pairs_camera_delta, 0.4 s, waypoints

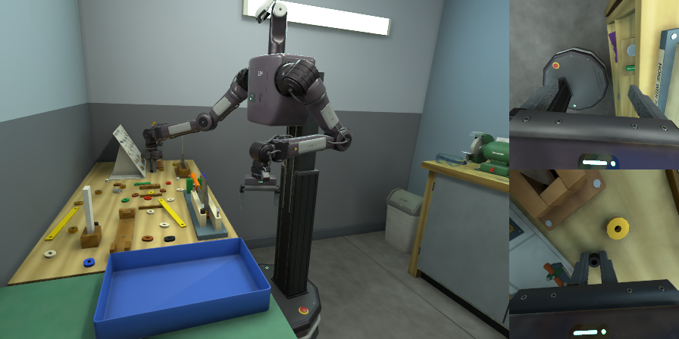R -593 4 1663, -5 97 26, 98 9 -16, 16. L 15 140 1042, -5 96 26, -100 -2 -9, 110. Base. Camera 1252, 5 -97 -26

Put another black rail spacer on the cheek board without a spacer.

R: position x=+4 y=-23 z=-7 grip=-16 | L: position x=+0 y=+0 z=+0 | base forward=+0 left=+0 turn_left=+0.0
